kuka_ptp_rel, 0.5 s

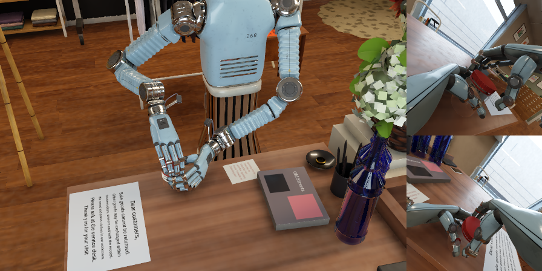R joints -21 51 6 130 39 -54 18, 380 -316 100, -1 0 -100, 99 12 -1, 100, tips 16 31 126, 25 147 128, 6 148 128, -11 148 122, -28 151 107. L joints 46 2 -95 68 -66 -36 -155, 382 -323 54, -24 -95 -19, -97 24 0, 81, tips 17 -38 128, 25 -135 128, 7 -136 127, -11 -136 122, -28 -134 106. Torso joints 612. Camera 1380 -442 988, -77 18 -62, 24 97 -2

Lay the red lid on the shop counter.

R: PTP_REL {A1 14.89, A2 -27.26, A3 -13.14, A4 3.39, A5 -53.43, A6 -40.38, A7 29.69}
R: GRIP(100.4)
L: GRIP(65.5)
L: SET_thumb({thumb_x -1.1, thumb_y -0.1, thumb_z -0.1})
L: SET_index({index_x 0.9, index_y 1.4, index_z 0.5})
L: SET_ring({ring_x 0.9, ring_y -0.1, ring_z -0.1})
